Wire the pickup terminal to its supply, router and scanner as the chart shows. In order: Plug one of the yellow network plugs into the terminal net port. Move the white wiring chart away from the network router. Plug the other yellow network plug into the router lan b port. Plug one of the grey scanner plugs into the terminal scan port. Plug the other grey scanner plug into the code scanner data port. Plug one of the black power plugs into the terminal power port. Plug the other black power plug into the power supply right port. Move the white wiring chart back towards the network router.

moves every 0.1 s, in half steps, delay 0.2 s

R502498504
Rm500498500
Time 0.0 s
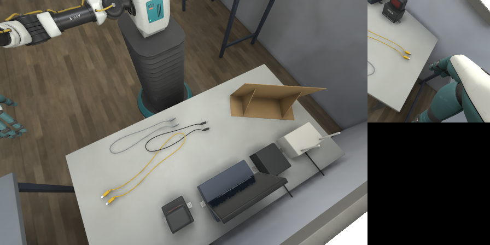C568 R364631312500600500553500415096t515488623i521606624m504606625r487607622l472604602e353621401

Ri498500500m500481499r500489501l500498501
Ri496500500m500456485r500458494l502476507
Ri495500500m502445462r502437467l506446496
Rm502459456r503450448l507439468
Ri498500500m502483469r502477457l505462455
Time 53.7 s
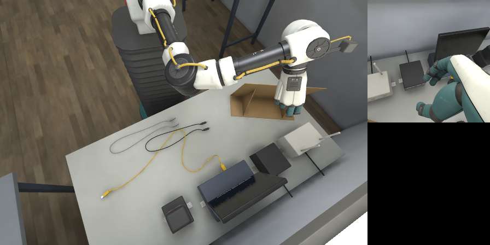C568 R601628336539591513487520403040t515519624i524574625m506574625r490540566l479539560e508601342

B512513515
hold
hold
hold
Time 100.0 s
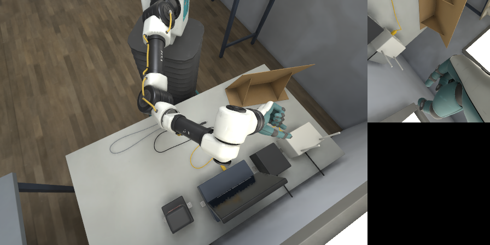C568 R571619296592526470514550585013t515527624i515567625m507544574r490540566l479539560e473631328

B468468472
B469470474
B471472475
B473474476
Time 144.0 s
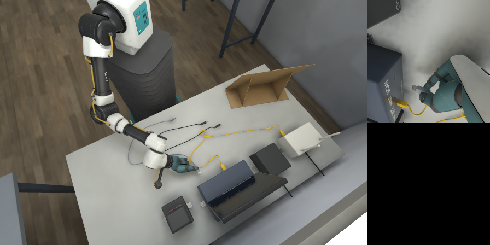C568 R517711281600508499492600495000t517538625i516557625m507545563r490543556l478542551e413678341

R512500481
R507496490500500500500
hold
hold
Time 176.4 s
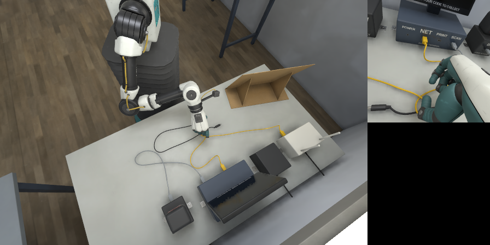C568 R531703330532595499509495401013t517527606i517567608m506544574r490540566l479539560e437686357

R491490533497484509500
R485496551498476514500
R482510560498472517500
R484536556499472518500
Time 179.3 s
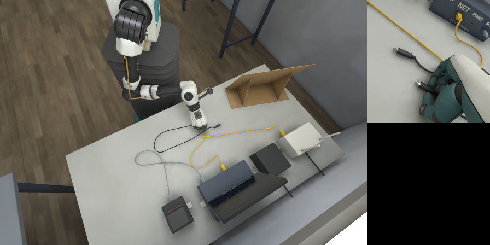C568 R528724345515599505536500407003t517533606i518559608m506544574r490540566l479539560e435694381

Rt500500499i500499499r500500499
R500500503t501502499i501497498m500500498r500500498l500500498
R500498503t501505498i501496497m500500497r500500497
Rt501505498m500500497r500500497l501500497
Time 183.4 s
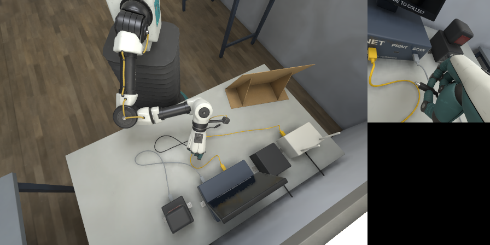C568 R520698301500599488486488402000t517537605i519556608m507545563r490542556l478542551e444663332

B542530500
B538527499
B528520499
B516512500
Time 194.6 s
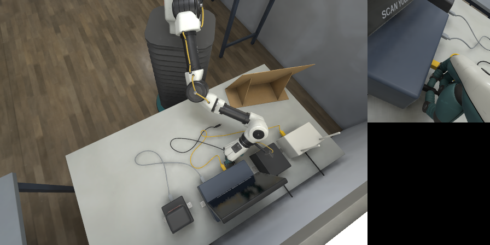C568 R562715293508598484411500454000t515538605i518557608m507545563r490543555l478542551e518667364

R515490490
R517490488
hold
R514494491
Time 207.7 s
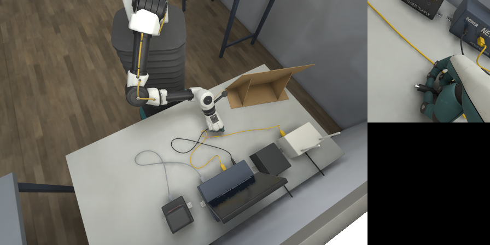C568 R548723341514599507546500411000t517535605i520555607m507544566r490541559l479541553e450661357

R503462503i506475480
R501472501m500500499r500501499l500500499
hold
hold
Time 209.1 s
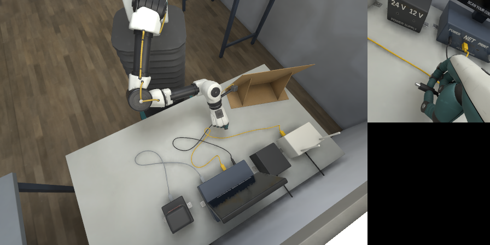C568 R554705341520597511525506403000t517537605i519556608m507545563r489543556l478541551e458653346

R524464501518540495500
R521468501518540495500
R523470499517540497500
R523472499517540497500
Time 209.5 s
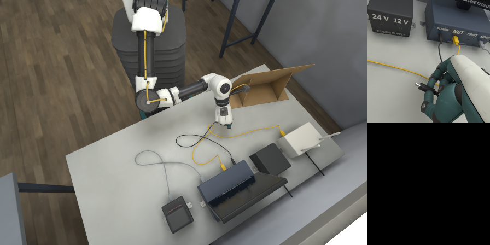C568 R558699341527595516500517401000t517537605i519556608m507545563r489543556l478541551e465652344

R521474501517540497500
R520474499515538495500
R521476501517540497500
R521478501517540497500
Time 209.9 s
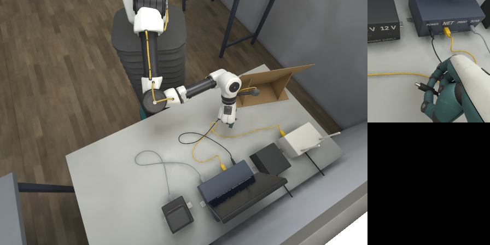C568 R562694340533593518478527406000t517537605i519556608m507545563r489543556l478541551e471653344

R521478501517540497500
R520478502517538497500
R520478502517538497500t506526482i506475478
R517480502514532497500
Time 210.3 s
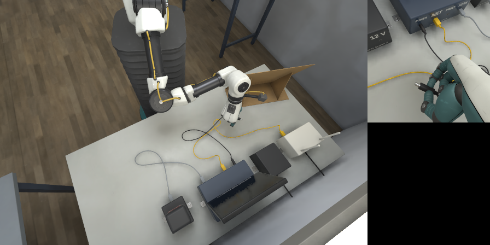C568 R566690340541589519453538420000t517537605i519556608m507545563r489543556l478541551e480653345

R513484501510524498500
R507490501506514500500
hold
hold
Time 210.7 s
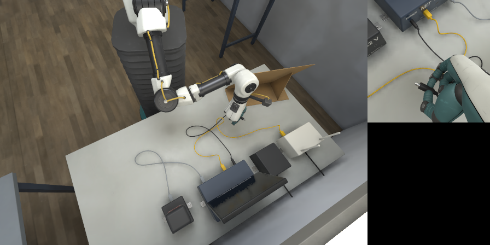C568 R569688340545587518441544432000t518537605i519556608m507545563r489543556l478541551e483652345

hold
R500502503
R500516503e497512494
R500534503e497530492
R499552501e497544492
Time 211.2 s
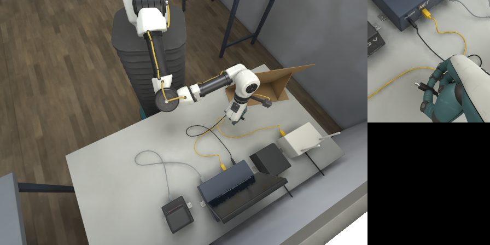C568 R569688340545587518441545433000t518537605i519556608m507545563r489543556l478541551e484653345

R500556503e497548494
R501550501e498542493
R500544503e498536487
R500532503e499524477
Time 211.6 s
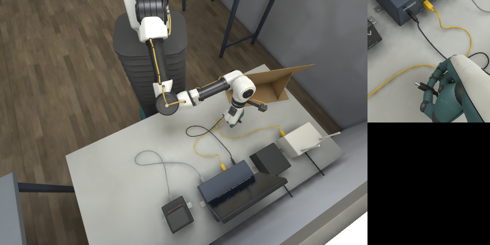C568 R569699340545587518440545433000t518537605i519556608m507545563r489543556l478541551e484662345

Re499508475
hold
hold
hold
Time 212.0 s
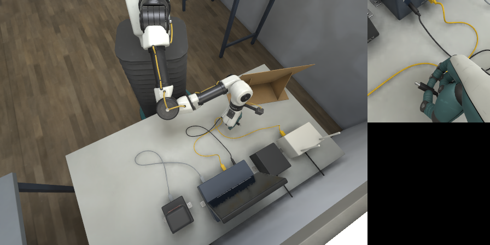C568 R569704340545587518440545433000t518537605i519556608m507545563r489543556l478541551e484665341

R499498501
hold
R504498498500502500500
R514494491501508499500
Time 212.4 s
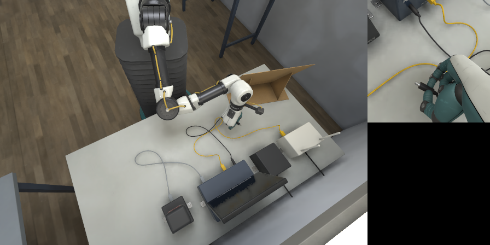C568 R569704340545587518440545433000t518537605i519556608m507545563r489543556l478541551e484665341

R526494481504516496500
R537494472505524494500
R541506470507528496500
R541526473508532497500
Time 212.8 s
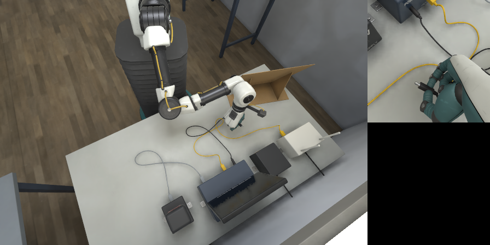C568 R573703336548586516436547440000t518537605i519556608m507545563r489543556l478541551e488667343

R530544482506528500500
R517550491504522501500
R506544497503514503500
R500534500501508501500
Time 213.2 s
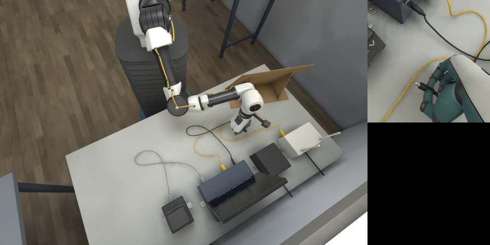C568 R580709332551585511427550453000t518537605i519556608m507545563r489543556l478541551e495671350

R500522500501506501500
R499510501
hold
hold
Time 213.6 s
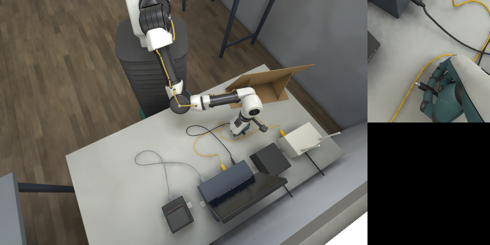C568 R580716332551586510424550459000t518537605i519556608m507545563r489543556l478541551e498675355

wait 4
R497496500
hold
hold
Rt505526483i507474477
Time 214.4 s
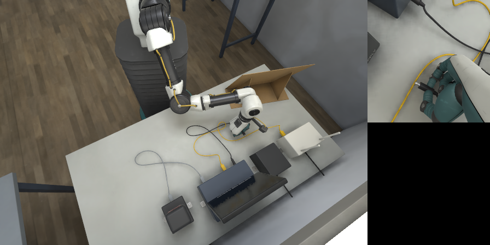C568 R580716331551586510424550459000t518537605i519556608m507545563r489543556l478541551e497675354

hold
R500496500
R508494483499498499500
R518494463497498497500
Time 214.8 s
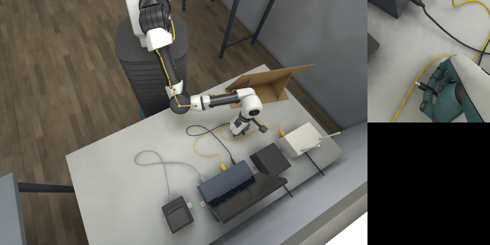C568 R580716331551586510424550459000t519537605i519556608m507545563r489543556l478541551e498675354

R528492444496498499500
R533492438496500499500
R529492445496500499500
R522494455
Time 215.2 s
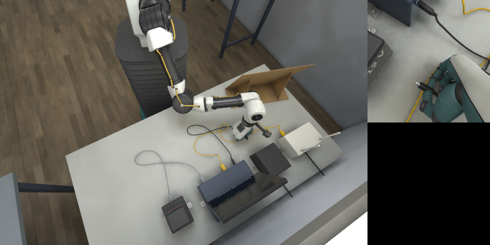C568 R585715322551585509425550457000t519537605i519556608m507545563r489543556l478541551e503672355

R514496470
R510496477
R505496488499500499500
hold
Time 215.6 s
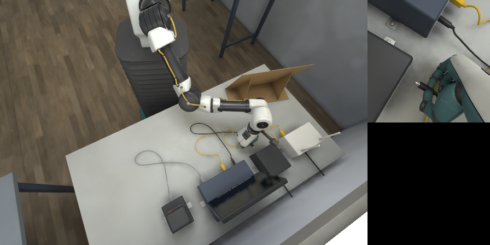C568 R589715315552585508425550456000t519537606i519556608m507545563r489543556l478541551e508670355

hold
hold
R501496496499498499500
R505496488
R507494484
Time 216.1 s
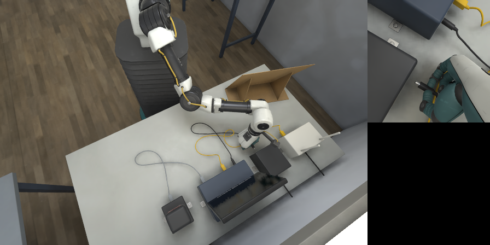C568 R589715314552585508425550456000t519537606i519556608m507545563r489543556l478541551e510669356

R505494488
R503496491
R503496494
R501496496
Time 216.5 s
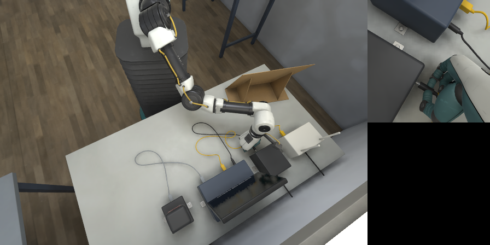C568 R591715311552585508426550455000t519537606i519556608m507545563r489543556l478541551e512668356

R501494496
R500494497
hold
hold
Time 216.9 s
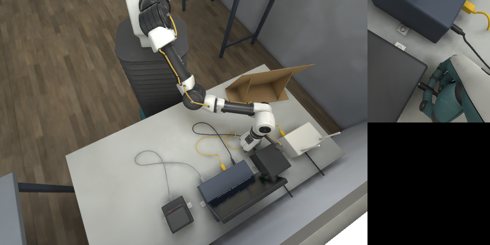C568 R591715310552585508426550455000t519537606i519556608m507545563r489543556l478541551e513667356

R503494494
R505492491
R508492488
R509490487
hold
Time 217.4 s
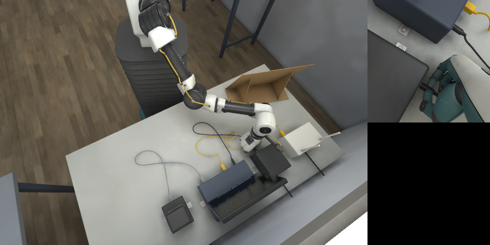C568 R592715310552585508426550455000t519537606i519556608m507545563r489543556l478541551e514667357

hold
hold
R504492496
hold
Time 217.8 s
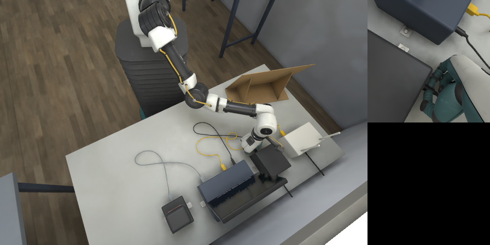C568 R592715309552585508426550456000t518537605i519556608m507545563r489543556l478541551e516666357

hold
R504492493
R505490491
R505490488
R507490487t505525484i508473476
Rt504526480i507474478
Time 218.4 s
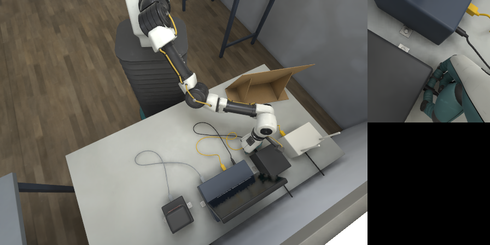C568 R592715309552585508426550456000t518537605i519557608m507545563r489543556l478541551e516666357

hold
hold
hold
hold
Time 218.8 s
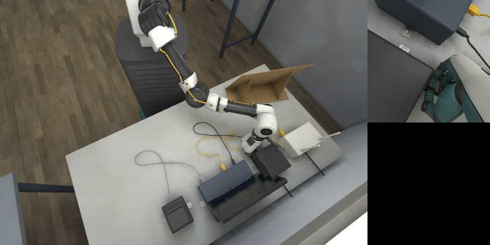C568 R593715308552585508425550456000t516538605i518557608m507545563r489543556l478541551e517665357

R501490499
R497490503
R496490507
R496490507
R496490507
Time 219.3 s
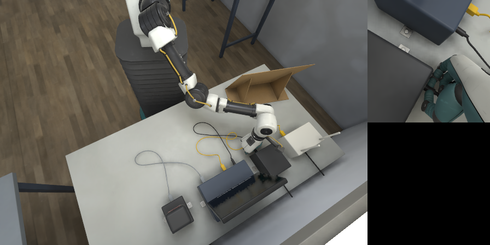C568 R593715308552585508426550456000t517538605i518557608m507545563r489543556l478541551e516666357

hold
hold
hold
R497492503
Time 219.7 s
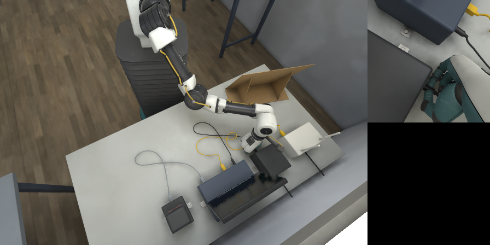C568 R592715309552585508426550455000t518538606i518557608m507545563r489543556l478541551e515666357

Rt503520486i505478485
Rt501507496i502491496
Rt500499500i500501500
Rt500497500i500503500
Rt500495500i499504499
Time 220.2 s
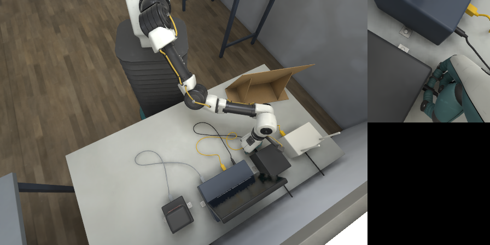C568 R592714309552585508426550455000t518537606i519557609m507545563r489543556l478541551e515666357

Rt499490500i498509498m500499505r500500503l500499501
R499496501t499492500i498509498m500498507r500499504l501498505
Rt499496500i499505499m500498507r500498507l500499504
R497492503t500499500i500500501m499500506
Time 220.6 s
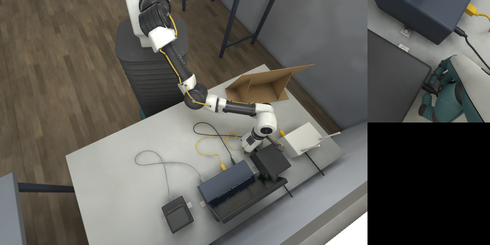C568 R592714309552585508426550455010t517529606i517565608m507544566r489542557l478541552e515666357

R489474515i500498501r500500503l500500502
R484452526m500501503r500500502
R480444533r500500502l501500502
R481452532m500500501l501500502
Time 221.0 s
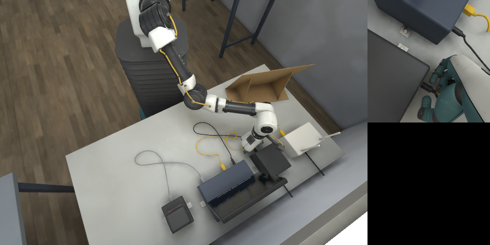C568 R591710311552585508426550455013t517527606i517567608m506543573r490541564l478540556e513667355

R487472523r500500502
Rr500499501
Rl500500501
R499496501
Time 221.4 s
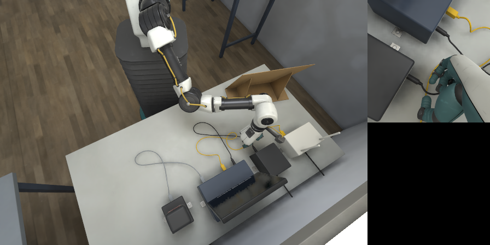C568 R589705315552585508426550455013t517527606i517567608m506543574r490541566l478540558e509667353

hold
Rt500500502i500501502m500500501
Rt501494509i499509510m499501511
Rt500480517i501522517m499512533
Rt499468515i505533513m499541546l501499501
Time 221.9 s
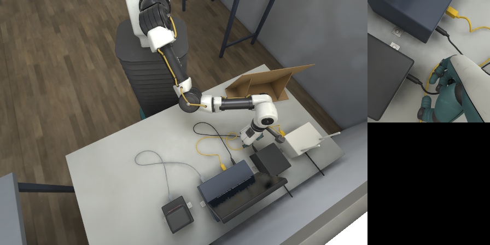C568 R589705315552585508426550455014t517527607i517568610m506543575r490540566l478540559e509667353

Rt500469507i504526505m500555538
Rt498481501i505514500m501548517
Rt498491499i503505499m501528502
Rm501511499
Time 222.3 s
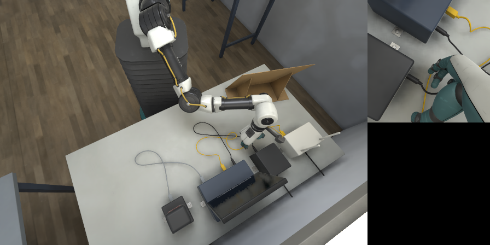C568 R589705315552585508426550455087t517493624i521603625m505588626r490540566l479539560e509667353

hold
R500482503499496499500t500512501i501488501m500488500
R504458504498492496500t500516501m500488500
R510426504498486493500t500514501i500488500m500489500
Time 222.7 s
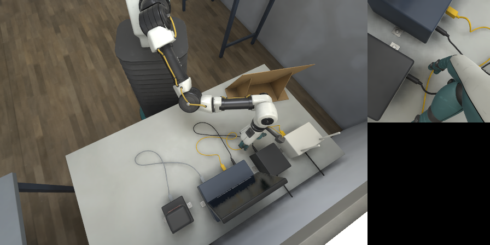C568 R589705315552585508426550455096t515488623i523606624m506606625r490540566l479539560e509667353

R514398502497482489500t500512500i500490500m500488500
R518382501497480486500t500513500i500489500m500488500
R518376498497478483500t500513500i500489500m500488500
R518374492497476483500t500510500i500489500m500489500
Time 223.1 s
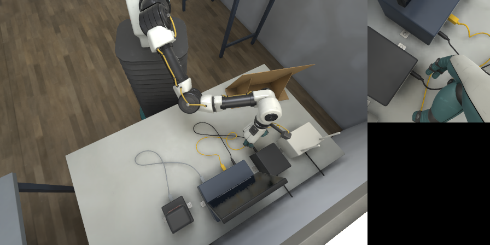C568 R592691315556582512433553448066t515507625i524588626m506588626r490540566l479539560e509661348

R517376488497474483500t500505499i500498499m500497499l500500499
R514378488497476483500t501522495i499489498m500489497r500501498l500500498
R512376487495476482500t500503499i500496499m500497499r500501500l500501500
R508374486496478480500t501520495i499486498m500487497r500501498l500500499
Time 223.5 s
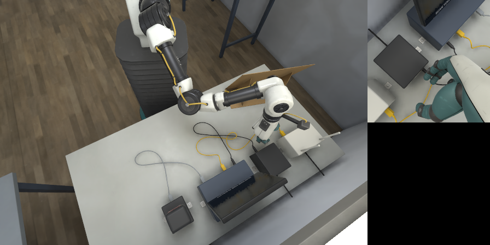C568 R596668314562576519448558437043t515520624i524577625m506577625r490540566l479539559e509651341

R504374484496478480500t499490502i501503501m500502501r500500501l500500501
R501376484496478480500t499490502m500504502
R498378485496476480500
R497390486496478480500t500494501m500502501
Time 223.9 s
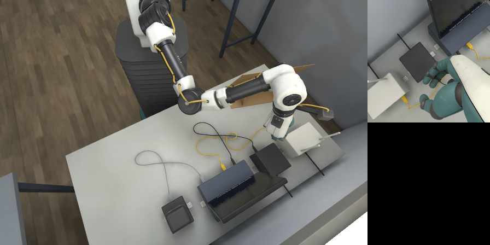C568 R598644311567569527465562429026t515529623i523570625m506570624r490540565l478539559e511641337

R495408490497484483500
R496438496497490489500
R497468500
hold
